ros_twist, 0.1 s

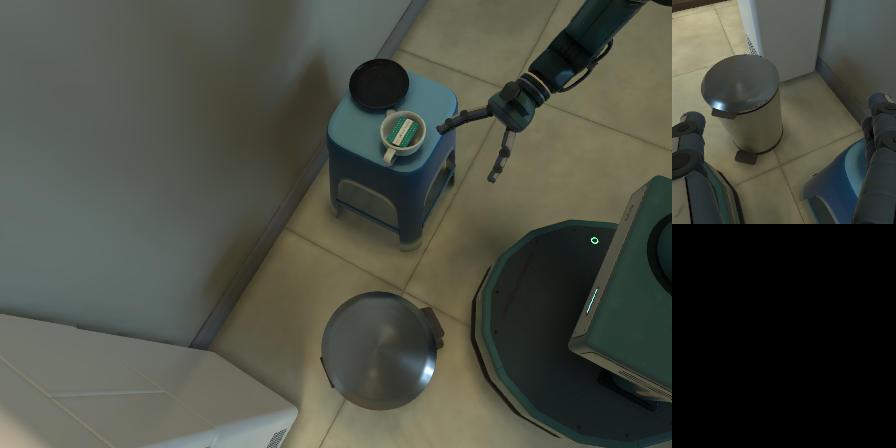R 416 -56 641, 35 85 -39, 93 -38 1, 106, tips 0 -63 122, 10 62 123, -10 62 123. Camera 349 351 1357, 27 -23 -93, -86 -50 -12

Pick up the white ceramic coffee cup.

twist: {linear: {x: 0.098, y: -0.122, z: -0.120}, angular: {x: 0.12, y: 0.01, z: -0.60}}
gripper: {position: 0.106}
thumb: {thumb_x: 0.000, thumb_y: 0.000, thumb_z: 0.000}
index: {index_x: 0.000, index_y: 0.000, index_z: 0.000}
middle: {middle_x: 0.000, middle_y: 0.000, middle_z: 0.000}
